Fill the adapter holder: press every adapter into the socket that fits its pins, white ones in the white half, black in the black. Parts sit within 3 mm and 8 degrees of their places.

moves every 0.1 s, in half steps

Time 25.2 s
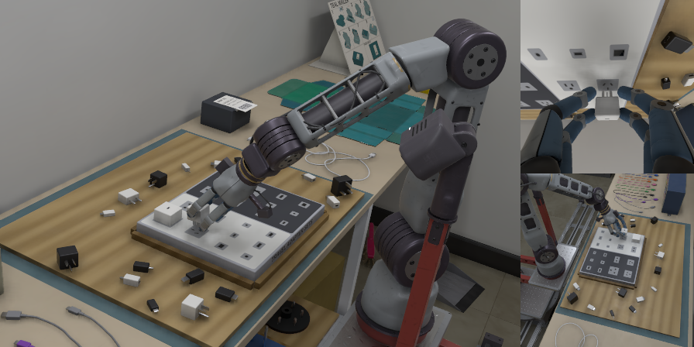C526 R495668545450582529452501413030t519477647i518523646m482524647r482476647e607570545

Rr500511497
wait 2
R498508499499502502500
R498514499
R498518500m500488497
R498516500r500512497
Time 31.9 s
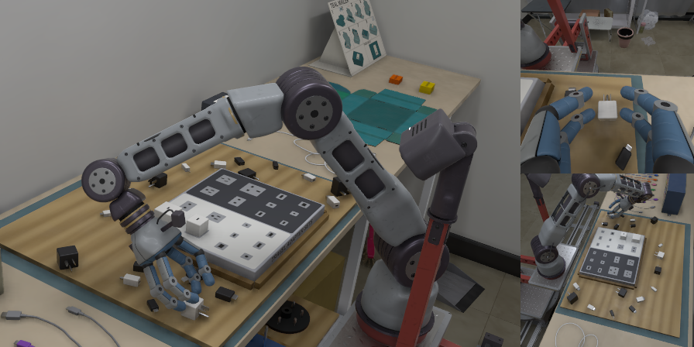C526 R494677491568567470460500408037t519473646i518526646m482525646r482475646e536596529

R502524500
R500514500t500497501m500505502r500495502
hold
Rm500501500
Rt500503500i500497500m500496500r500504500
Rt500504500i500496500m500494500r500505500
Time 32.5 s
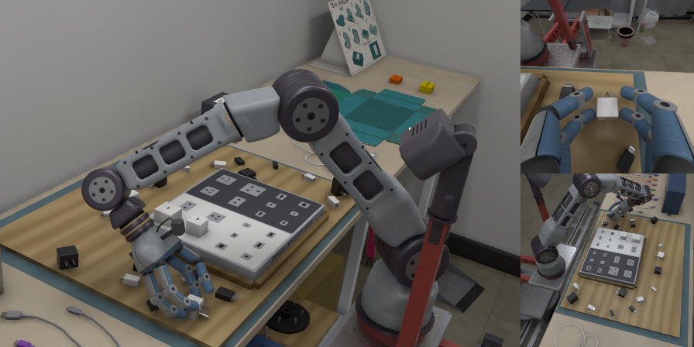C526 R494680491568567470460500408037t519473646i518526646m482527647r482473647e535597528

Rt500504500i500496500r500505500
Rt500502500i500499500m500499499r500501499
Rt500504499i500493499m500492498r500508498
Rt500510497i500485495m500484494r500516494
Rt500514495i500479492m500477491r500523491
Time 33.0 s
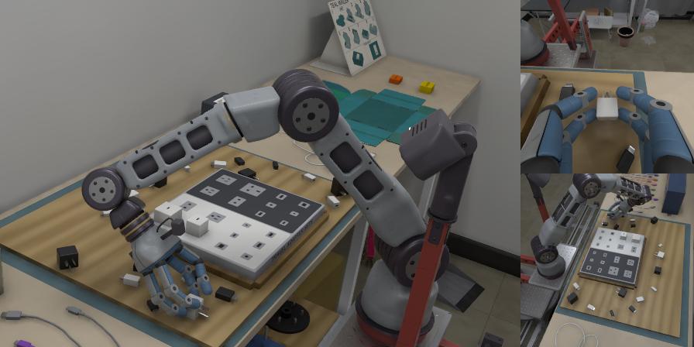C526 R494680491568567470460500408022t519480645i518518645m482522646r482478646e535597528

Rt500510496i500485494m500479492r500521492
Rt500494503i500510504m500500501r500501501
hold
Rm500499501
hold
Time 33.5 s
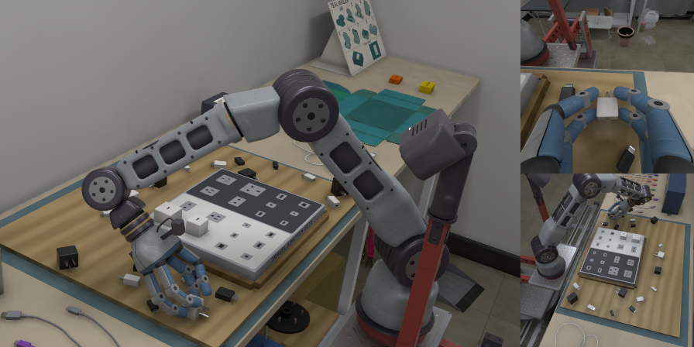C526 R494680491568567470460500408022t519480646i518519646m482523647r482477647e535597528

Rr500503500
R500494500m500497499
R500484500m500496499r500504499
R501466504500500502500
R502442510501500506500m500496499
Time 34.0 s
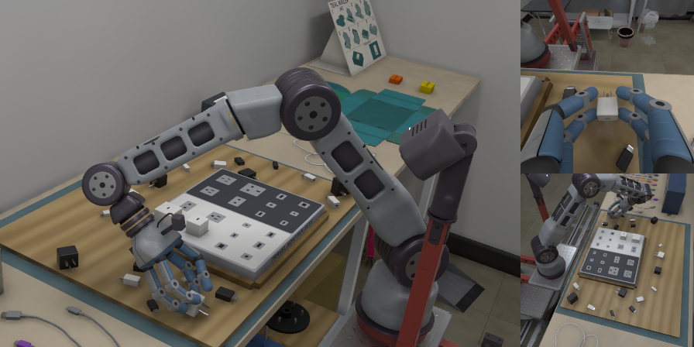C526 R495677491568567470460500408025t519480647i518521646m482523647r482478647e536596529

R506422523505502513500m500495499r500505499
R511414543512502524500
R516420566517502537500m500495498r500505498
R521436584522502546500m500494498
R521456594525502552500r500506498
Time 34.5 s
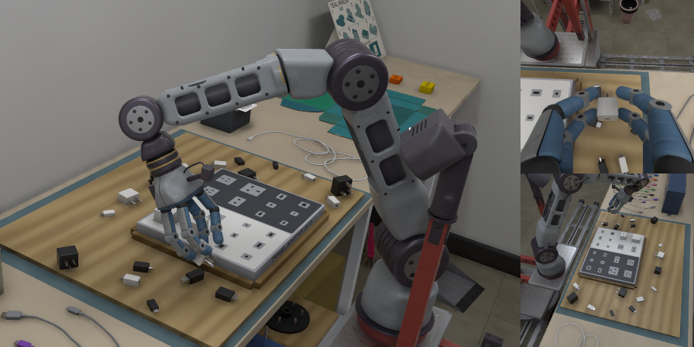C526 R497657506547586478458500409025t519480647i518521646m482522647r482478647e558581536

R522474598527502553500
R522488600528502555500m500494498
R521498602530502556500m500493498
R519508602530504556500r500507498
R519518602530504556500
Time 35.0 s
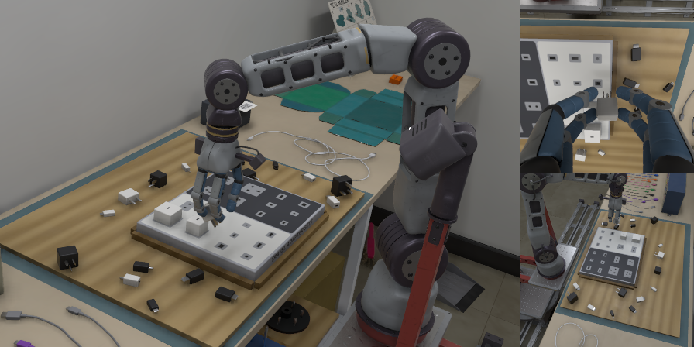C526 R501655533498600502455501411025t519480647i518521646m482522647r482478647e594570543

R519526600530504554500m500493498
R516532597529504553500
R512536583527504545500r500508498
R510538566521502536500m500492498
R507536544514502525500
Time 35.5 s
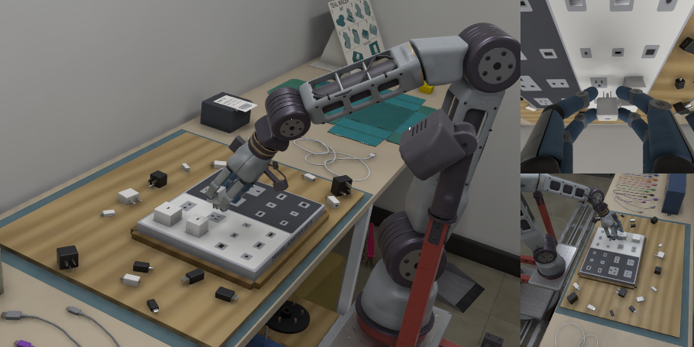C526 R504663558457587525452501412025t519480647i518521646m482522647r482478647e617571544

R504530526510502514500r500508498
R501522512504500507500r500509497
R501512504m500491498
R500506500
R500502500
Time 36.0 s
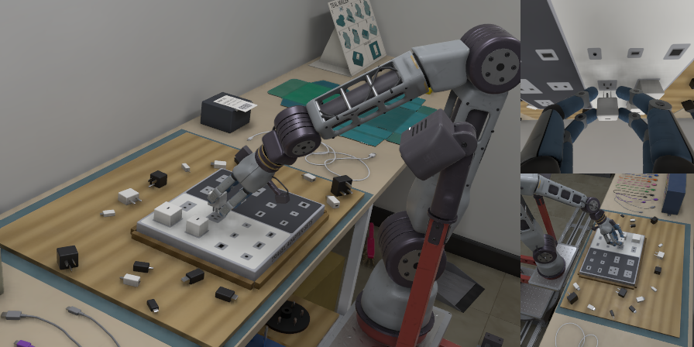C526 R504668561451582529451501413025t519480647i518521646m482522647r482478647e618571544

Rr500509498
Rm500490497
hold
Rr500510497
Rm500490497
hold
Rm500489497
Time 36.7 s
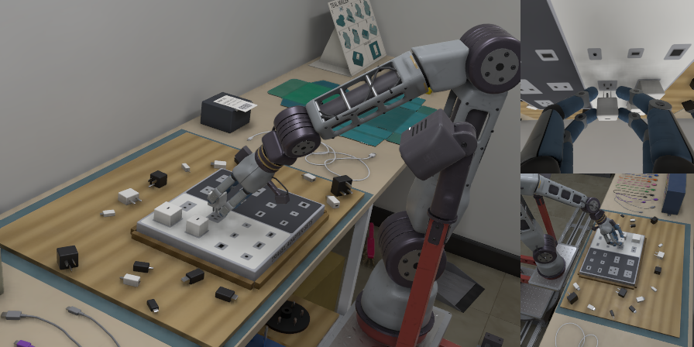C526 R504668561451582529451501413025t519480647i518521646m482522647r482478647e618571544

R500504500
R498510499m500489496r500511497
R498516499500500502500
R500516500
R500514500
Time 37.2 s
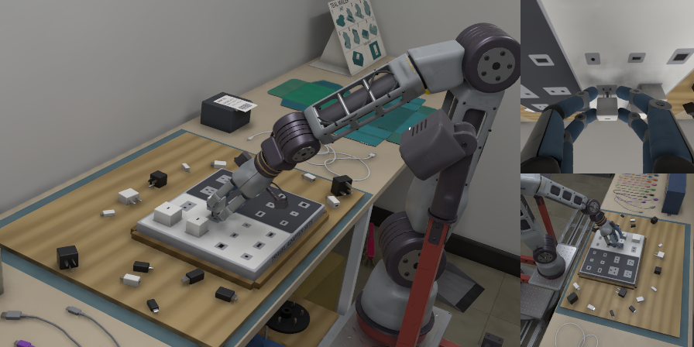C526 R504671561450582529451501413025t519480647i518521646m482521647r482478647e616571544

hold
R500502502497500495500m500489496
R500498502492500485500r500512496
R499498502488502476500m500488497
R498498500485500471500
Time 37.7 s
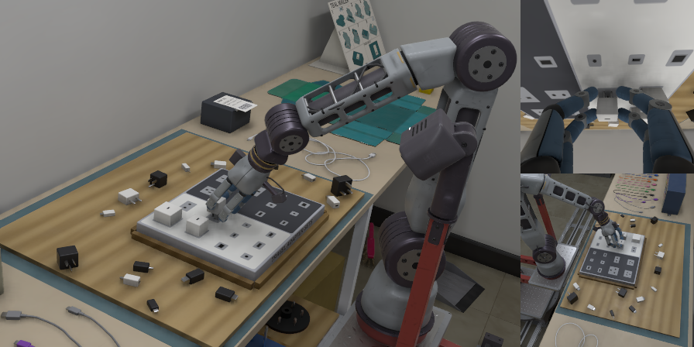C526 R504671561461589523451501413025t519480647i518521646m482522646r482478647e613570544

R498498500482500469500
R498496499482500467500r500512496
R498498499481500465500
R496498501481500465500r500513496
R497500503485500473500m500487496
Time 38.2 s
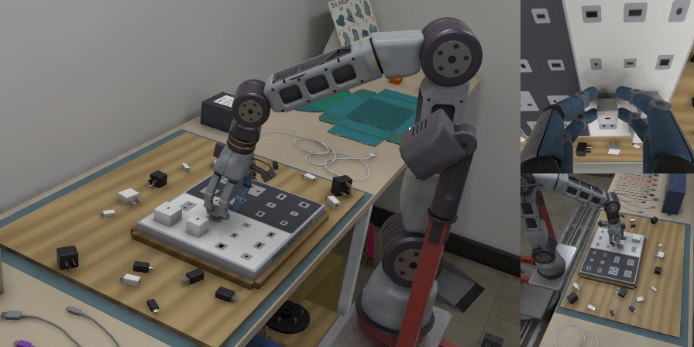C526 R504671561489599507452501413025t519480647i518521646m482522647r482479646e598570545

hold
R502502500
hold
hold
Rm500486496
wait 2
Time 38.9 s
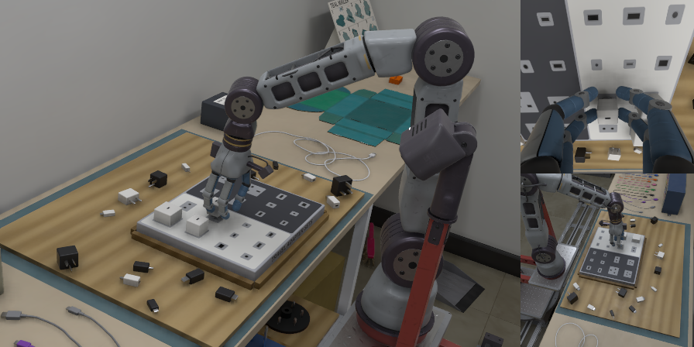C526 R504671561492600506452501413025t519480647i518521646m482522647r482479646e595570545

R502510500m500495499r500504499
R502516500t500504499i500495499m500492498r500507498
R502520500t500508497i500489496m500487495r500512496
R502520500t500512496i500483494m500481493r500519494
R500520500i500487495m500482494r500518494
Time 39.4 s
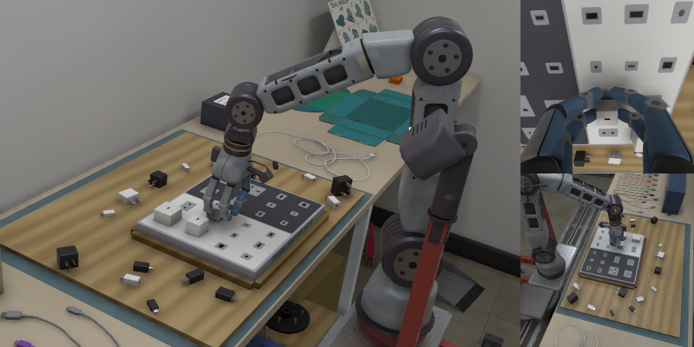C526 R504674561492599506452501413004t519489644i518509642m482521646r482478646e594570545

R500520500t500504499i500494498m500484495r500517495
Rt500491504i500512505m500497501r500504501
Rt500489503i500515505m500499501r500502501
R500508500t500487502i500516504m500502501r500499501
R500504500t500489501i500513502m500506501r500495501
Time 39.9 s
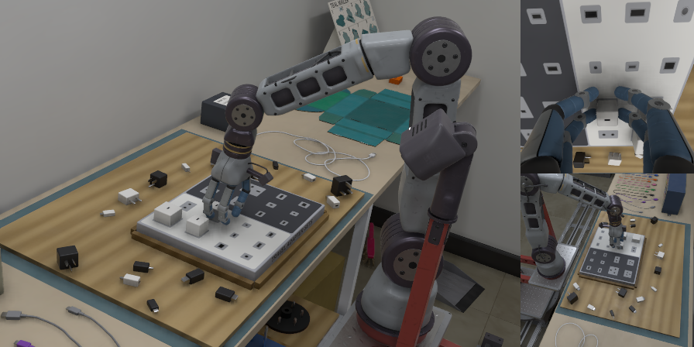C526 R504674561492599506452501413025t519479646i518520646m482523646r482477647e594570545

R500502500t500491501i500510501m500508501r500493501
Rm500508500r500493500
Rt500497500m500503500r500497500
hold
hold
hold
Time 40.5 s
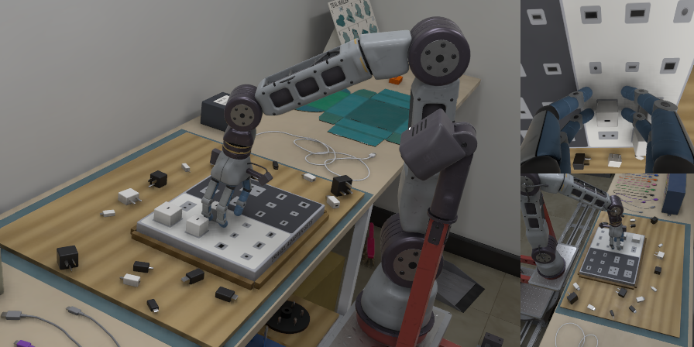C526 R505675561492600506452501413041t519471647i518528647m482529647r482471647e593571545

R500488500
R495474503500500498500i500501500
R474460513496504493500
R446458524493506487500t500499500i500502500m500501500r500499500
R413470540487510481500t500497500i500503500m500502500r500498500
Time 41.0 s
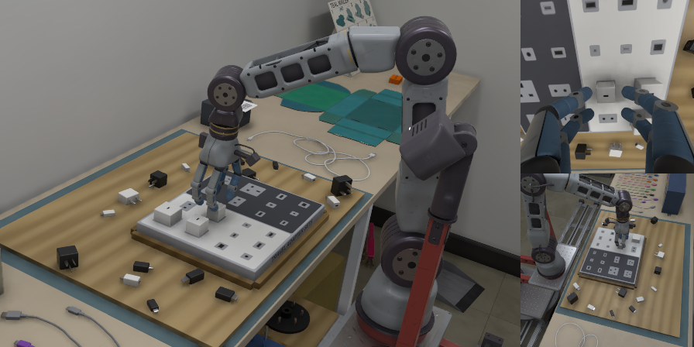C526 R497666564499600502449501414042t519471647i518529647m482529647r482471647e588571547

R389486552484512475500t500499500i500501500m500501500r500499500
R377500559483512473500t500497500i500503500m500503500r500497500
R375506560482512476500
R382514556482512478500
R393518551483512480500
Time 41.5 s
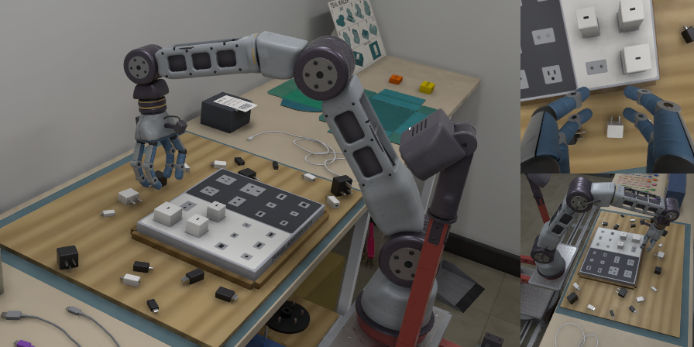C526 R466666578521596484440500420049t519468647i518532647m482532647r482468647e546589560

R406522544485510481500
R419528538488510484500
R441530529491508488500
R465528517494504493500
R483520506497502497500
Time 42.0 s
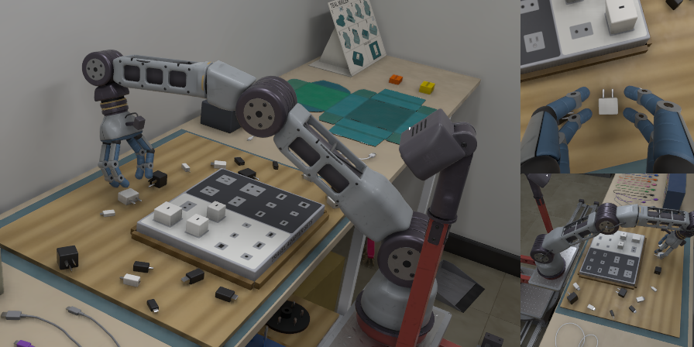C526 R450673586531592474435501424049t519468647i518532647m482532647r482468647e521616572

R492512502
hold
R500502500
hold
hold
hold
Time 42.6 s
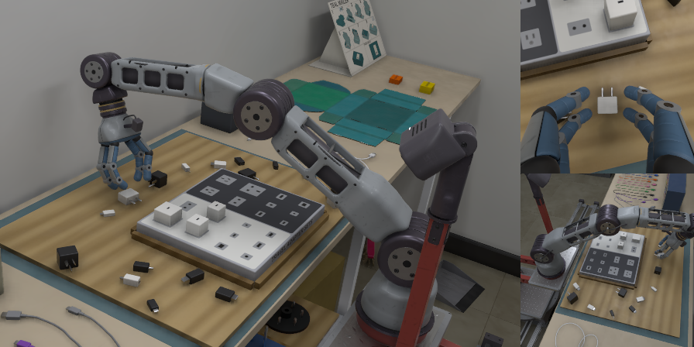C526 R450674586531591474434501425049t519468647i518532647m482532647r482468647e520618572

R500516500498498500500t500502500i500498500m500498500r500502500
R502530500t500504499i500495499m500494499r500506498
R502538500t500501500i500498500m500498500r500502500
R502534500t500501500
R500526500r500498500
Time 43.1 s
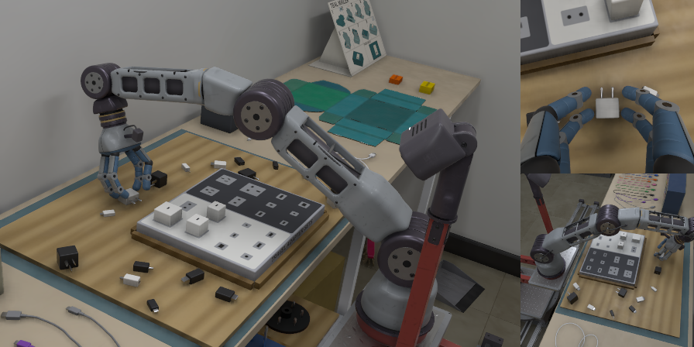C526 R450681586531591473435500424044t519470646i518530647m482529647r482471647e520618572

R500512500
hold
hold
Rt500502500i500498500m500498500r500501500
Rt500505500i500495500m500494500r500504500
Ri500495500
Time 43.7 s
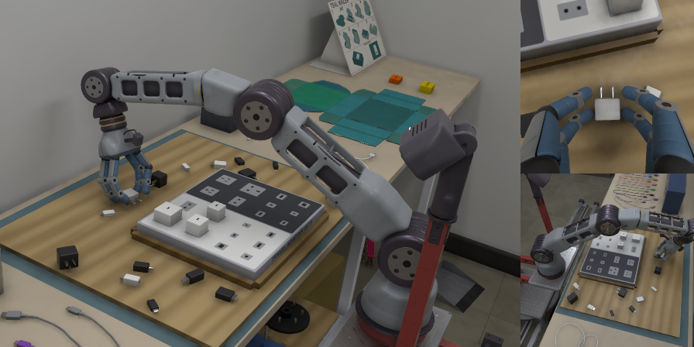C526 R450682586531591473435500424041t519472647i518529647m482528647r482471646e520618572

Rt500504500i500495500r500504500
Rt500501500i500498500r500501500
Rt500504499i500494498m500493498r500506499
Rt500507498i500490497m500488496r500511497
Rt500508498i500489497m500487496r500513497
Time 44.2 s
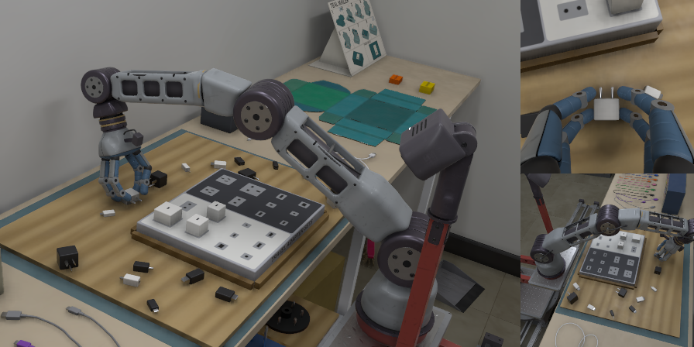C526 R450682586531591473435500424026t519478646i518521645m482524646r482473646e520618572

Rt500498501i500503501m500500501r500503500
Rm500501501
Rr500504500
R500498500m500499499r500504500
R500488500m500498499r500505500
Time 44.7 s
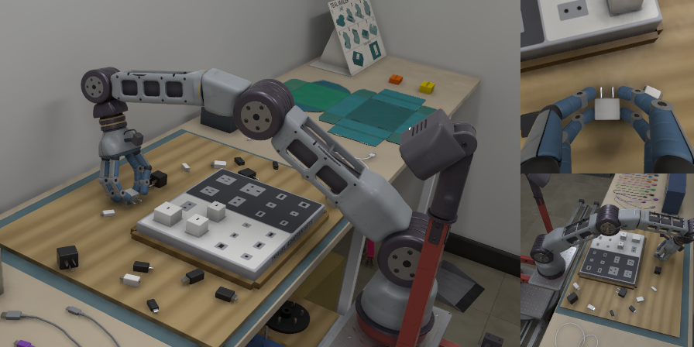C526 R450682586531591473435500424030t519477647i518523646m482526647r482474647e520618572

R504472499500498502500m500497499
R517450492506496509500
R531436484514496517500m500496499r500504499
R548444478521494526500m500495499
R559466473526490531500r500505499
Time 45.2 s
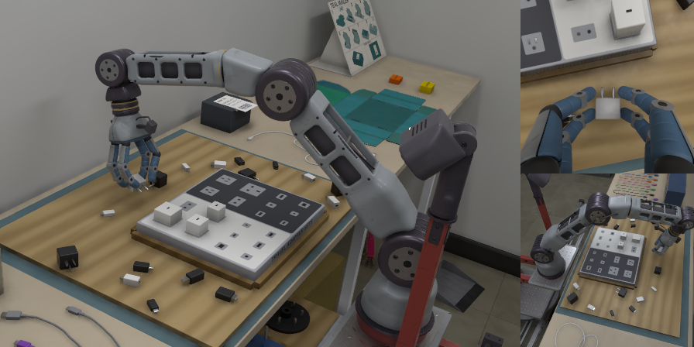C526 R456671583521596483438499422031t519477647i518523646m482526647r482475647e532601566

R565476472529488536500
R572486468530488540500m500494499
R581496468531488544500
R580502466532486546500m500493498r500505498
R575506469529488544500
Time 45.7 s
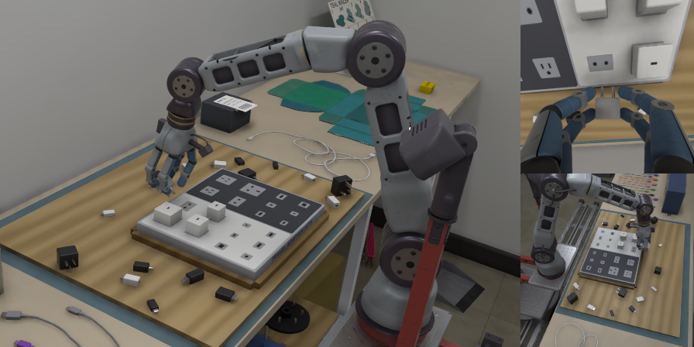C526 R474668576483598511447501415031t519477647i518523646m482526647r482475647e572575551

R566508474524490539500m500493498r500506498
R548508478517492529500
R530506487511494518500m500493498
R515504494r500507498
R506500499501500504500
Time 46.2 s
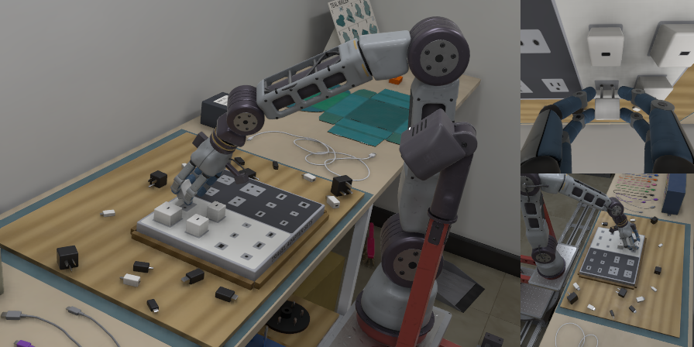C526 R485669572459588523453501412031t519477647i518523646m482525647r482475647e593571546

Rm500492499
R500500500r500508498
hold
Rm500492498
hold
Rm500491498
Rr500509498
Rm500491497
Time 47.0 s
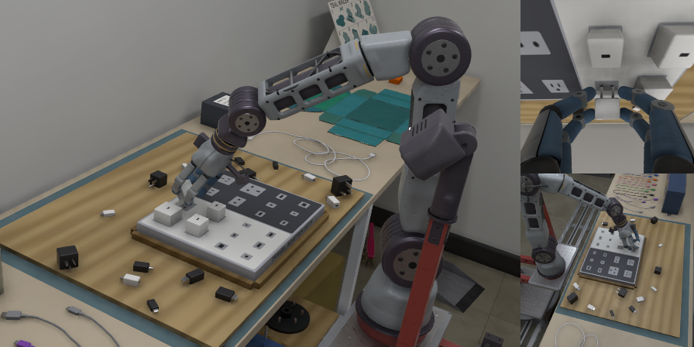C526 R485669572459588523452501412031t519477647i518523646m482525647r482475647e594570545

R498502500
R493508504
R489512507m500491497r500510497
R489514507
R493512506
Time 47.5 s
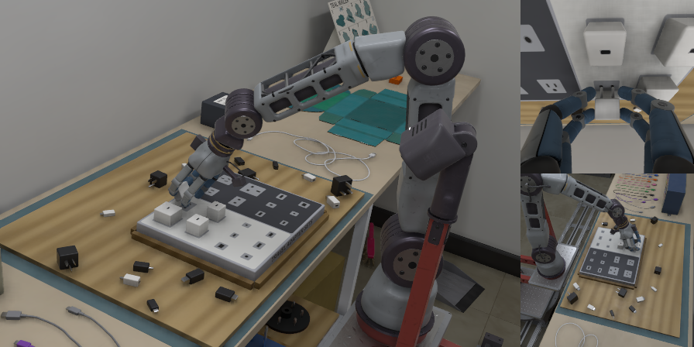C526 R483671573459588523452501412031t519477647i518523646m482525647r482475647e591571546

R497508503r500510497
R502504500500502498500m500490497
R505498497498502492500r500511497
R507494496495500487500
R507492496492500483500
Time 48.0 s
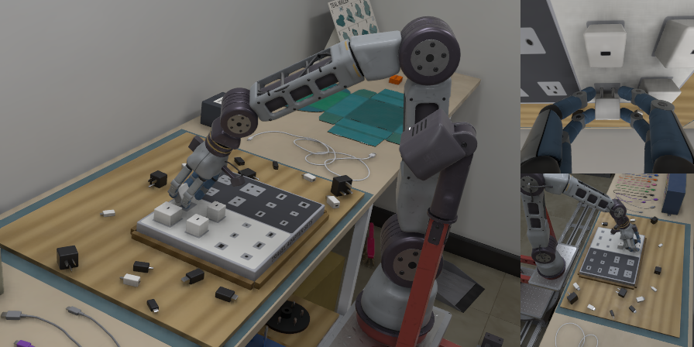C526 R484672572464591522452502412031t519477647i518523646m482525646r482475646e589571546

R507492496489500482500m500489498r500511498
R507492494489500480500
R509492494489500480500
R509494494489500480500m500488497
R509494496488500478500r500512497
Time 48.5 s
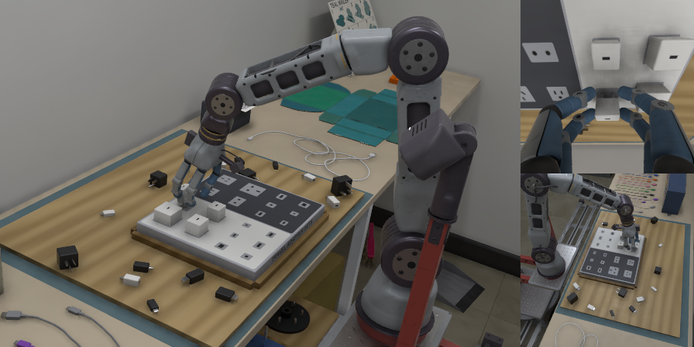C526 R486670571480597512452501412031t519477647i518523646m482525647r482475647e584572548

R509496496488502478500
R507496496489502480500
R503498497m500488496
Rr500512496
hold
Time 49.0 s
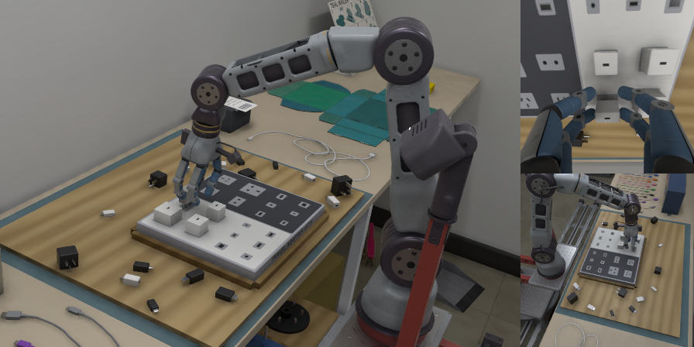C526 R488669570493600506452502413031t519477647i518523646m482524647r482475647e579573549

Rr500513496
hold
hold
R502506500t500502500i500499501m500495499r500506499
R504514499t500503499i500497499m500494498
R504518499t500507498i500491498m500489497r500511497
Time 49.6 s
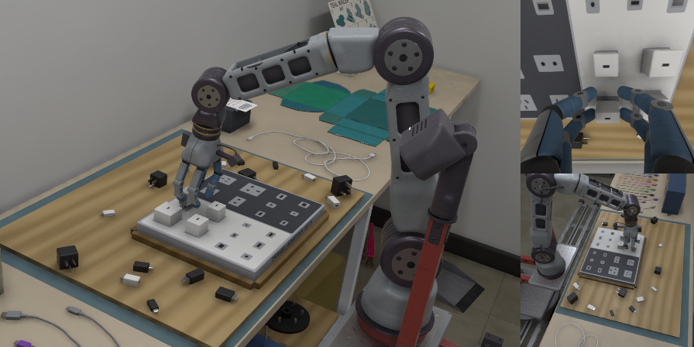C526 R488671570493600506452502413027t519479646i518522646m482525647r482475647e579573549

R502518500t500510497i500485495m500483495r500517495
R500516500i500488496
R500518500t500495502i500506502m500497500r500503500
R500518500m500496501
R500516500r500504500
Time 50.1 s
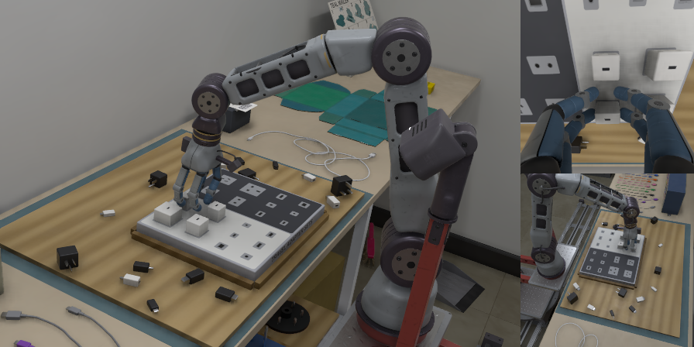C526 R488674570492600506452502413024t519480646i518519646m482525647r482475647e578573549

R500514500m500494500r500505500
Rt500497500i500504501m500496500r500503500
R500506500t500494500i500506500m500500499r500499500
R500502500t500491500i500509500m500504500r500495500
R500502500i500508500m500506500r500494500
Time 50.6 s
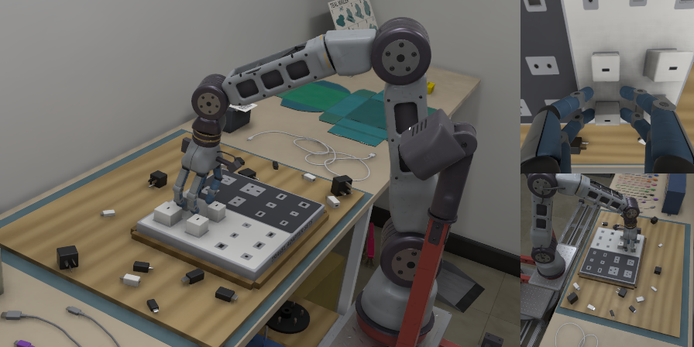C526 R488674570493600506452502413040t519472647i518528647m482527647r482473647e578573549

R500500500m500506500r500494500
Rt500498500r500497500
Rm500502500
hold
hold
R498488500
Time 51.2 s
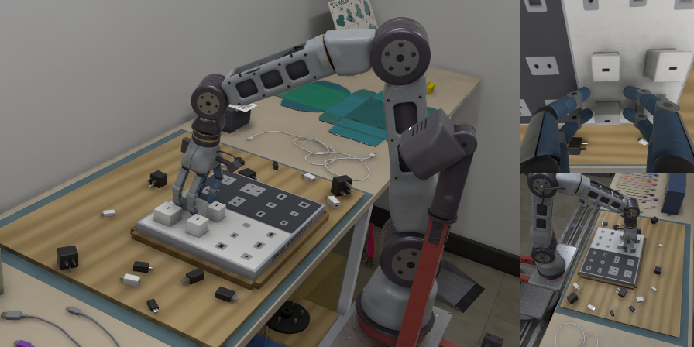C526 R488674570493600506452502413047t519469647i518531647m482532647r482469647e578573549

R494474499500496500500
R477456499501488504500
R454448499504476509500t500502500i500498500m500498500r500502500
R427456497506460517500i500499500m500499500r500501500
R402472495505448521500t500506498i500491498m500491498r500509498
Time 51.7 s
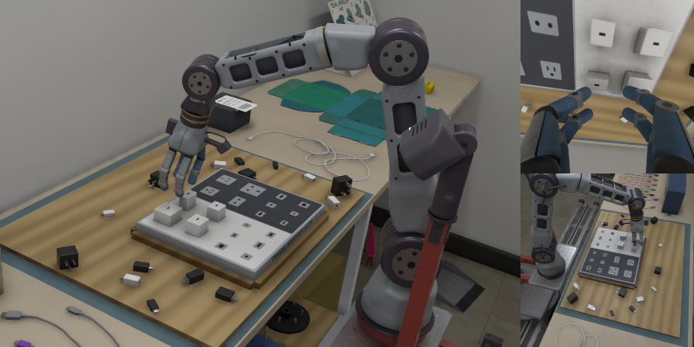C526 R476663569483598506473501404044t519470647i518530647m482531647r482470647e577574549

R390490496504442524500t500502500i500499500m500499500r500501500
R388506499502440526500t500504500i500496500m500496500r500504500
R393520500498440527500t500503501i500497501m500497501r500503501
R401530500496444526500t500504500
R418538502495454522500t500504500i500496500m500495500r500505500
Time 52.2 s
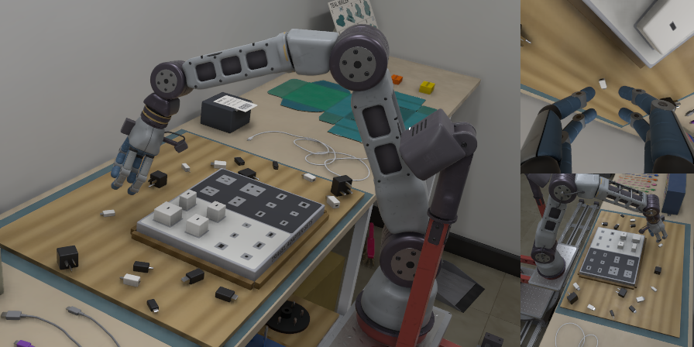C526 R447666568462592490526500403032t519476647i518524647m482525647r482476647e560580553

R439542503496466516500t500506499i500492498m500492498r500508498
R464538503496478509500t500511497i500485495m500485495r500515495
R482532502498490507500t500501500i500499500m500499500r500501500
R492520502499496504500t500497501i500504502r500496502
R498510499m500507503
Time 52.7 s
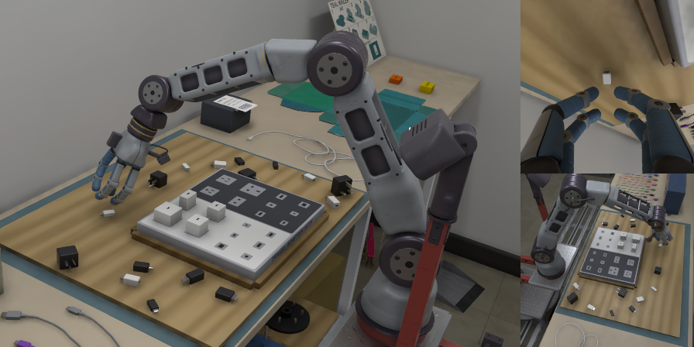C526 R439674568458589482540500408023t519480646i518519646m482519646r482481646e551585557

Ri500504501
hold
hold
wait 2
R502516501500498498500m500499500r500501500
R505530503t500504499i500494498m500493498r500507498
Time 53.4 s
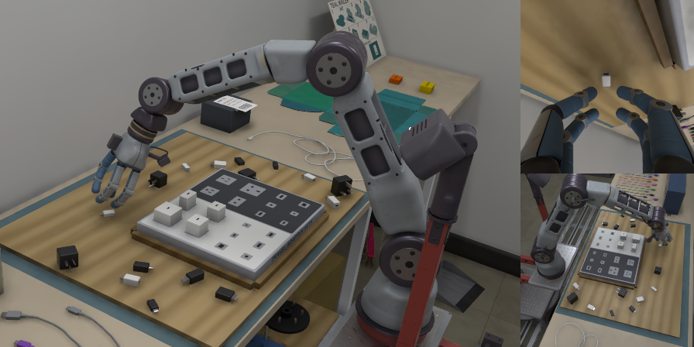C526 R440676568459589482540500408027t519479647i518521647m482521647r482479647e551585557

R503540503t500501500i500499500m500498500r500502500
R502536501t500502499i500497499m500496499r500504499
R500528502t500507498i500491497m500491497r500509497
R500512500t500500501i500500501m500499500r500501500
Rt500503500i500495499m500495499r500505499
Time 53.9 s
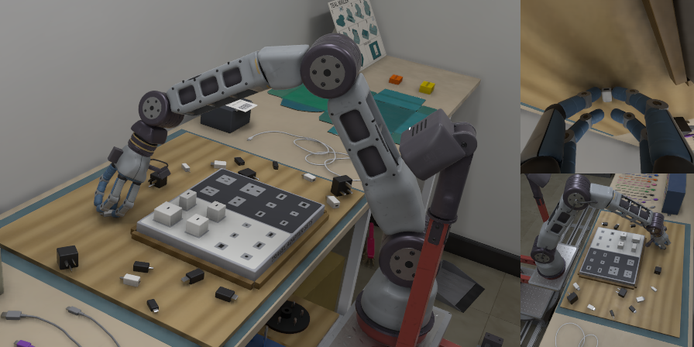C526 R440683568459589482540500408016t519484646i518515645m482513645r482487645e549587558

Rt500497501i500504502m500506502r500494502
Rt500497501i500503501
Rt500501501i500500501m500500501r500500501
Rt500503501i500497501m500497501
Rt500504500
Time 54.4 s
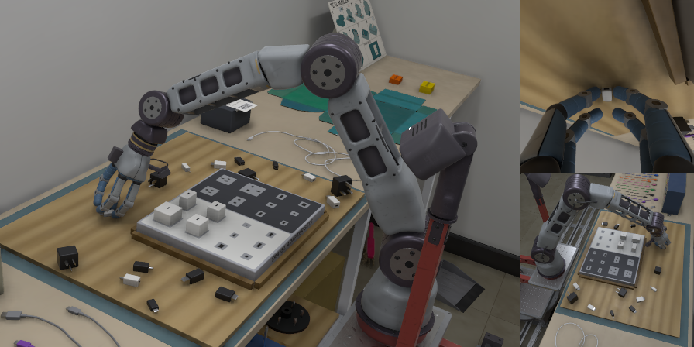C526 R440683569459589482540500408015t519484647i518515647m482514647r482485646e549587558

Rt500510496i500487495m500487495r500513495
Rt500519491i500475487m500475487r500525488
Rt500516493i500475488
Rt500508497i500486495m500494498r500506498
Rt500501500i500497499m500504502r500496502
hold
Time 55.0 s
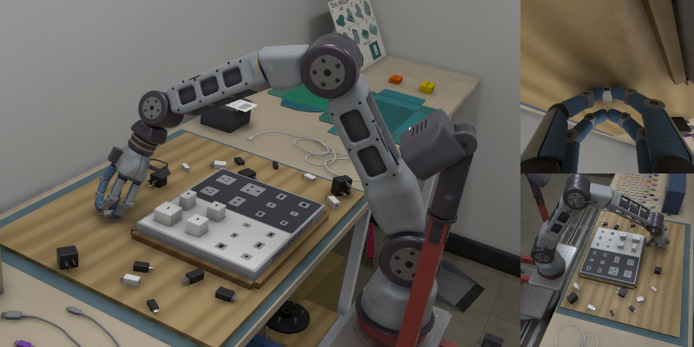C526 R440683568459589482540500408011t519487646i518513646m482507644r482493644e549587558

hold
R500490500500502500500
R498478499500508500500
R494472491500528500500
R488476484500548500500
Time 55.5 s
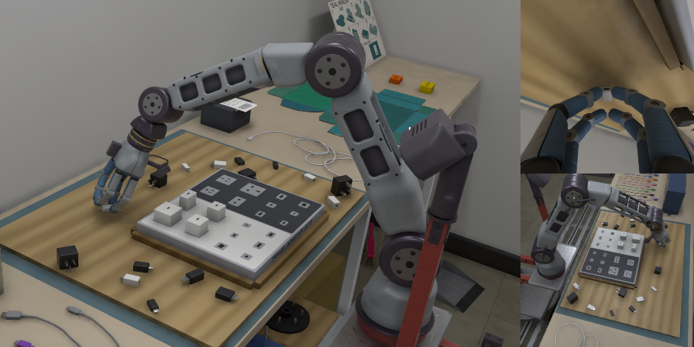C526 R439679567457589488527500404012t519486646i518514646m482509645r482491645e550585557

R487486482500560500500
R487498482500562500500
R489502482500562502500
R489508480500564500500
R489512480500564500500
